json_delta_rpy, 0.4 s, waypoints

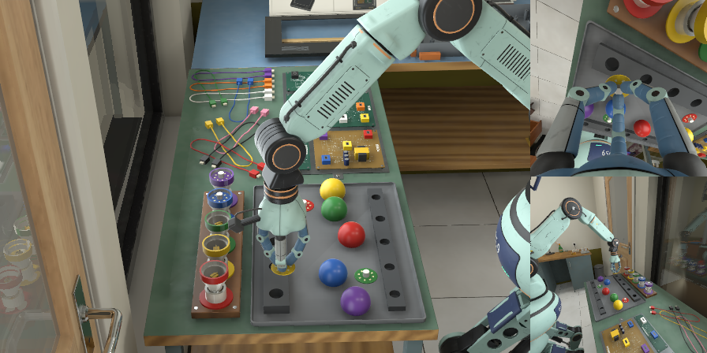R 503 127 87, 0 0 -100, -8 -100 0, 8, tips 0 -12 146, 10 6 146, -12 6 146. Base. Camera 504 1289 1061, 2 -83 -56, -100 0 -3

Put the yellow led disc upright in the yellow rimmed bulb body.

{"arm": {"position": {"x": 79.9, "y": -36.4, "z": 32.5}, "rotation": {"roll": -0.1, "pitch": -0.1, "yaw": 0.0}, "grip": 0.00, "thumb": {"thumb_x": 0.0, "thumb_y": 5.4, "thumb_z": -2.4}, "index": {"index_x": -7.2, "index_y": -4.2, "index_z": -4.1}, "middle": {"middle_x": 7.3, "middle_y": -4.1, "middle_z": -3.5}}}
